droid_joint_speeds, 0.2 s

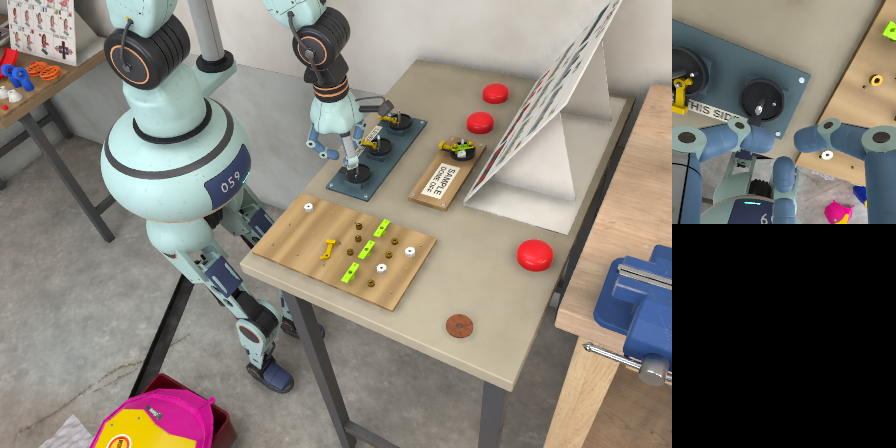R joints -7 15 130 0 28 108, 346 47 79, -1 1 -100, -19 -98 -1, 19, tips 0 -17 132, 15 9 132, -15 8 132. Torso joints 287. Base. Camera 819 -603 744, -44 54 -72, 86 49 -16

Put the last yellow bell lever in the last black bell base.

[0.71, 0.24, -0.22, 0.17, 0.02, -1.72, 0.87, 0.000, 0.000, 0.000, 0.000, 0.000, 0.000, 0.000, 0.000, 0.000, 0.000, 0.000, 0.000, 0.00]
